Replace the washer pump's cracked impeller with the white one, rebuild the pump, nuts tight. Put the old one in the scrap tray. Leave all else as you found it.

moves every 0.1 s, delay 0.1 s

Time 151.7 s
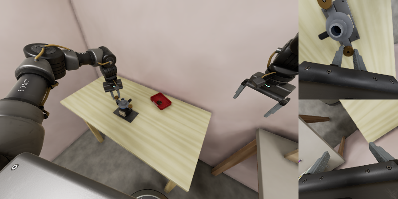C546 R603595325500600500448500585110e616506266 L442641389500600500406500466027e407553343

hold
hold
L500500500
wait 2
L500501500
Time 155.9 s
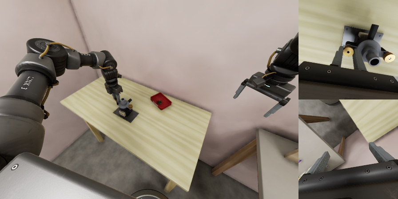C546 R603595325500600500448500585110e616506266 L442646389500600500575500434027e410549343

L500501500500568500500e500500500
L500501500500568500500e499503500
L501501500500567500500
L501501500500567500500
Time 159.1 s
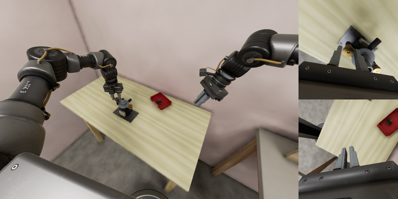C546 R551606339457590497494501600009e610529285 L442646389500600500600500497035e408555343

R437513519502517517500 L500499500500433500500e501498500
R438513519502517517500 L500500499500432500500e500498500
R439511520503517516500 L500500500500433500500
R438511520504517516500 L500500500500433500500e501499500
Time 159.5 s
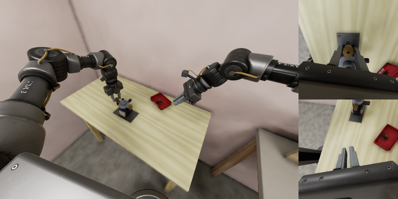C546 R527611347439579509516500599009e608545291 L442646389500600500565500576035e408556343

R438512520506518516500 L500501499499433500500e500500501
R439511520507518516500 L500499500500433500500e501497500
R440510520507518515500 L500499500500432500500
R441511520508517514500 L500500499500433500500e499500500
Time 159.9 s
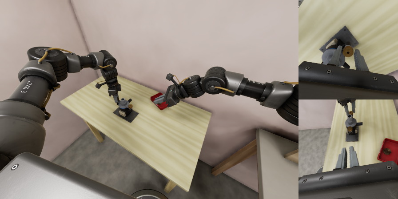C546 R503616355429564529538500593009e602562296 L442646389500600500481500598035e408555343

R441511521509517514500 L500500500500433500500e500498501
R442513523510516514500 L500499500500433500500e502499500
R444515525510514513500 L500500500500432500500e502499500
R448519528509511511500 L500500499500433500500
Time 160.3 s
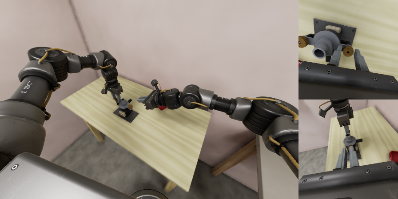C546 R481620363427546550557500582009e587580299 L442646389500600500411500546035e408556343

R451520531507508509500 L500499500500441500483
R457523530505504505500 L500500499500482500500e500502500
R464521528 L500500500500529500500
R476517520 L500500500500559500500
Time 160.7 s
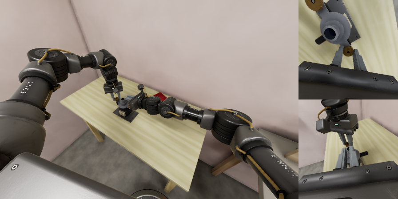C546 R461627375428532561565501576009e565593299 L442645389500600500402500480027e408556343

R487513512501501499500 L500500500500567500500e503488500
R495510506 L500500500500567500500
R499508503 L500500500500567500500
R499507501 L500500500500567500500
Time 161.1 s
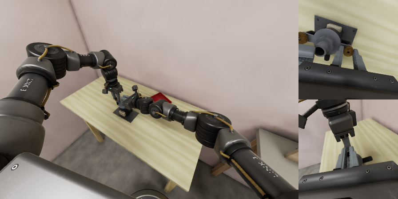C546 R455633381429532562566500575009e552595299 L442645389500600500419500559026e409552343

R500507500 L500500500500567500500e504496501
L500500500500568500500
L500500500500567500500e500500500
L500500500500567500500e500500500
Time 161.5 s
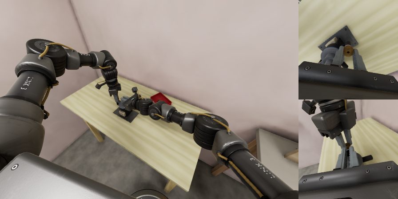C546 R454635381429531563566500575009e550596298 L442646389500600500495500600026e410550343

L500500500500567500500e499503500
L500500500500567500500
L500500500501567500500e500500500
L500500500501567500500e500501500
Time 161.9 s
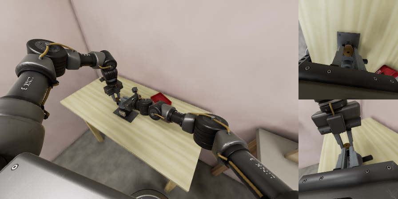C546 R455635381429531563566500575009e551596298 L442646389500600500575500566026e410550343

L500500500500568500500e499502500
L500500500500568500500e500500500
L500500500500567500500e500500500
L500500500500567500500e500500500
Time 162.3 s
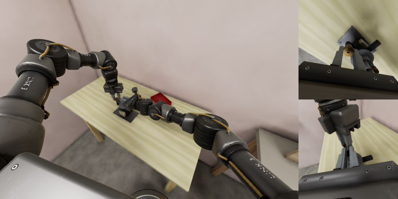C546 R455635381429531563566500575009e551596298 L442646389500600500598500483026e410550343

L500500500500567500500e499502500
L500500500500567500500
L500500500500568500500e500499500
L500500500500568500500e499502500
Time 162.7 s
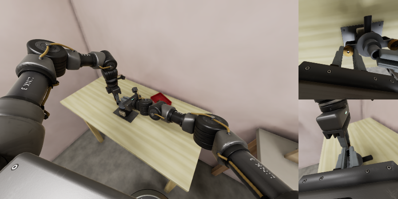C546 R455635381429531563566500575009e551596298 L442646389500600500549500413026e410550343

L500500500500568500500
L500500500500567499500
L500500500500563500500
L500500500500543500500
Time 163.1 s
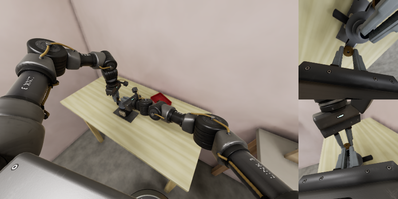C546 R455635381429531563566500575009e551596298 L442646389500600500462500408026e411549343

hold
hold
hold
R501503500 L500500500500475500510
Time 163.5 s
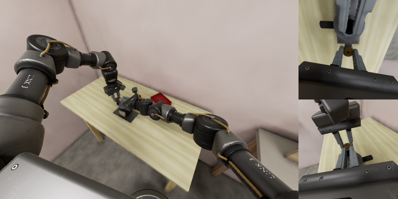C546 R454635381429531563566500575009e550596298 L442646389500600500430500428026e411547343

L500500500500451500509
R501504500 L500500500500435500500
L500501500500433500500
L500500500500432500500
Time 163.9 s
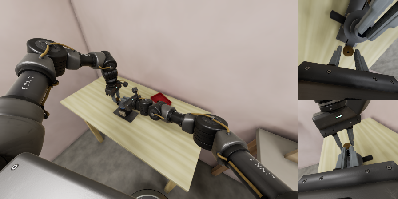C546 R455635381428531563566500575009e550597298 L442646389500600500475500403035e410550343

L500500500500432500500
L500500500500433500500
L500501501500433500500e499505500
L500501500500433500500
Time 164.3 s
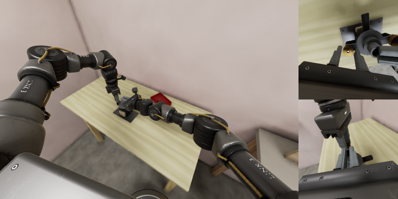C546 R454635381428531563566500575009e550597298 L442646389500600500560500420035e408555343

L501500501500433500500e502498500
L500500500500433500500
L500500501500433500500e502496500
L500501500500433500500
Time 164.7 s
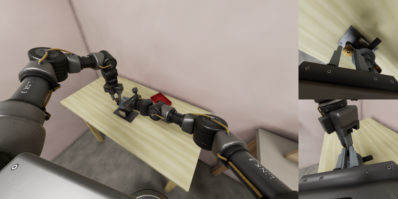C546 R455636381428531563566500575009e550597298 L442646389500600500600500497035e408556343

L501500501500433500500e502498500
L500500500500433500500e499499500
L500500500500432500500e500498500
L500500500500432500500e500499500
